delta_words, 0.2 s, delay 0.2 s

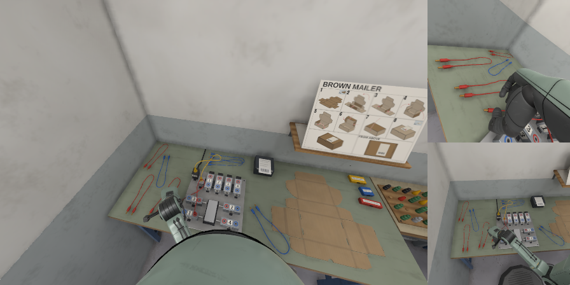R -233 811 326, -6 100 -2, -30 0 95, 17, tips 22 31 128, 23 82 130, 8 52 89, -13 48 80. Base. Head 7 46. Camera 893, 0 72 70, 100 0 0

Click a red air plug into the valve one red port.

R right 12 down 19 away 3 tipaway 0 open 1t500500500i500500500m500500500r500500500 B500500500
